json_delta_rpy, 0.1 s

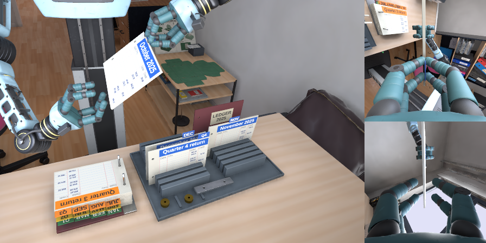R 494 26 1079, 2 81 59, 11 -58 80, 26, tips 19 -21 131, 19 21 131, -19 21 131, -19 -21 131. L 429 179 1201, -1 -82 -57, 10 -56 82, 0, tips 18 5 130, 19 -6 130, -19 -6 131, -19 5 131. Base. Camera 1111 73 1438, -77 23 -59, 25 97 6

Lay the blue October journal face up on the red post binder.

{"right": {"position": {"x": -0.2, "y": 4.0, "z": 3.0}, "rotation": {"roll": 0.0, "pitch": 0.0, "yaw": 0.3}, "grip": 0.16, "thumb": {"thumb_x": 0.0, "thumb_y": 2.0, "thumb_z": 0.0}, "index": {"index_x": 0.0, "index_y": -2.5, "index_z": 0.0}, "middle": {"middle_x": 0.0, "middle_y": -2.5, "middle_z": 0.0}, "ring": {"ring_x": 0.0, "ring_y": 2.0, "ring_z": 0.0}}}
